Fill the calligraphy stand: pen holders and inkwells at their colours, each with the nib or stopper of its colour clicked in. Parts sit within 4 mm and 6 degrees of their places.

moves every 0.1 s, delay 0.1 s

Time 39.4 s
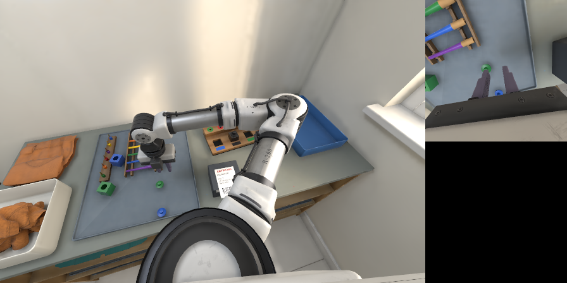C551 R451641324500600500599500510028e538571332

R490516493
R497511498
R499506500
R500503500
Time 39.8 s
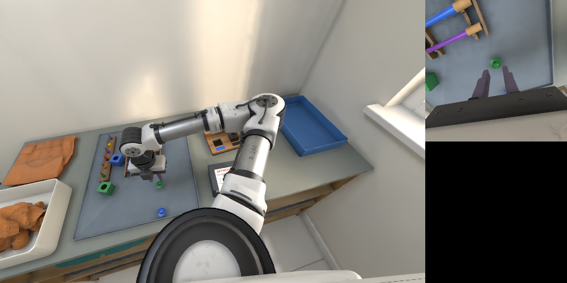C551 R447647321501600500600499509028e535574334

R500502500
hold
hold
hold
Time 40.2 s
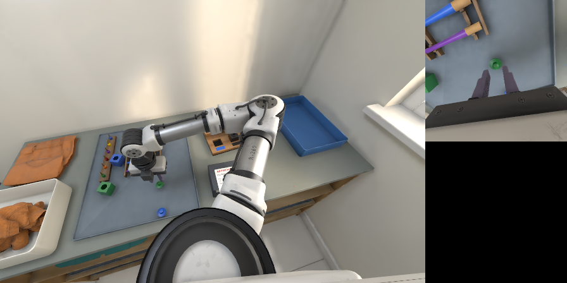C551 R447648321500600500600500509028e535575334

R500507500
R499514500500501501500
R499519500
R500519500
R500515500
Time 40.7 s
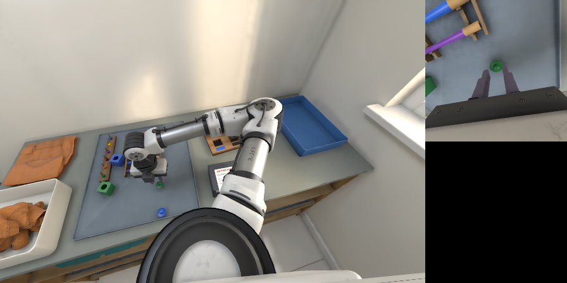C551 R446652321499600500600501508028e535578334

R500510499
hold
hold
R500500500
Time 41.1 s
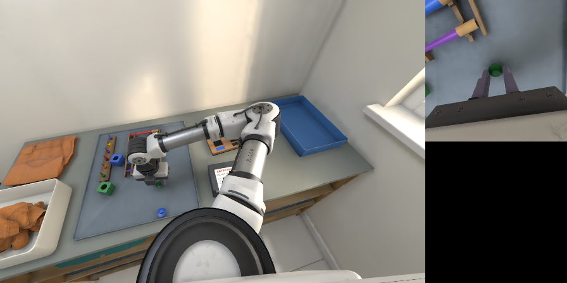C551 R447657321499600500600501508028e534580334

R500500500500500500472
hold
hold
hold
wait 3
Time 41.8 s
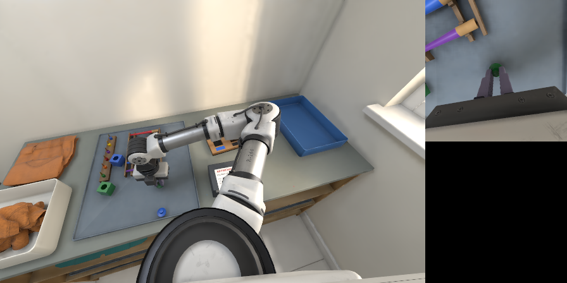C551 R446657321499600500600501508014e534580334

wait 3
R499490500e498490501
R497478500
R487464499500502500500
R474457497500503500500
